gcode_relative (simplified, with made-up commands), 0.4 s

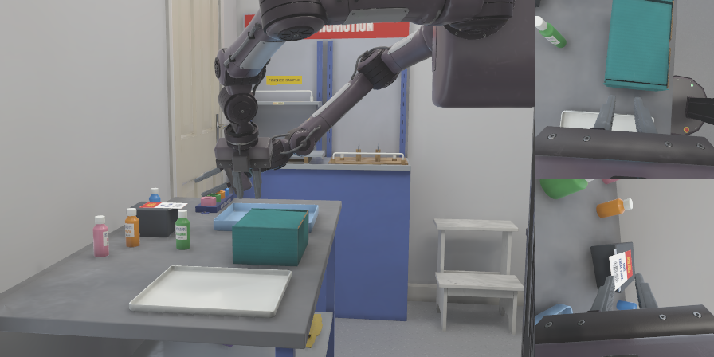R 724 -282 130, 88 24 -40, 40 5 91, 30. L 511 15 170, 2 -42 -91, -100 -9 2, 27. Base. Camera 141 1303 388, 24 -96 -14, -97 -25 -1

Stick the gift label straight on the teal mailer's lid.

T1 G91 G1 X3.5 Y-1.4 Z-8.4
T2 G91 G1 X0.4 Y0.4 Z0.2
